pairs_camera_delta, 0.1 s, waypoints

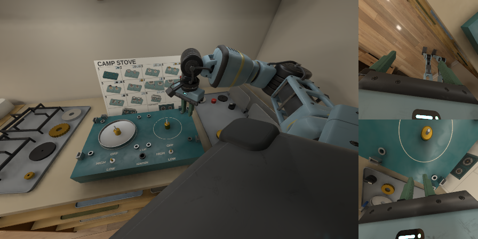R 35 -34 528, -2 70 71, -77 -46 43, 24. L -429 222 107, 0 70 72, 76 -46 45, 110. Base. Head -41 46. Camera 474, 0 -70 -72

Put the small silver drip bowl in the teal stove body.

R: position x=+70 y=+7 z=+21 rotation rx=-0.2 ry=+1.1 rz=+0.6 | L: position x=+1 y=+0 z=+0 rotation rx=+0.1 ry=+0.0 rz=-0.1 | head pan=+0.4 tilt=-0.1
